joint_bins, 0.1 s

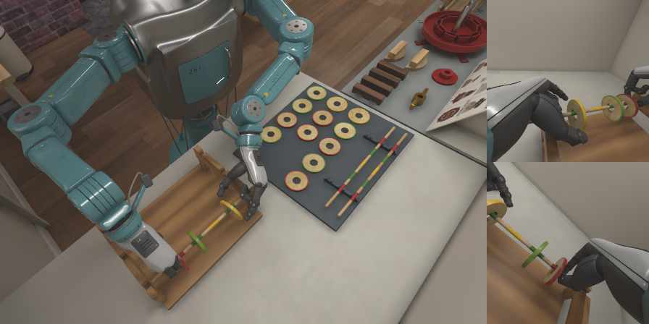R joints 112 61 -90 74 87 -60 7, 661 -426 104, 0 0 -100, 99 12 0, 0, tips 16 37 124, 16 56 125, 6 44 67. L joints 104 -8 -94 65 43 -42 122, 638 -236 104, 10 -77 -63, -99 -13 0, 52, tips 15 -1 125, 15 -93 126, 6 -43 74. Torso joints 168. Base. Camera 921 -379 742, -47 30 -83, 62 78 -7

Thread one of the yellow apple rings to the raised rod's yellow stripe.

128 128 128 128 128 128 129 0 128 128 128 128 128 128 128 128 128 133 131 130 133 134 122 124 138 128 128 128 128 128 128 128 128 128 128 128 128 128
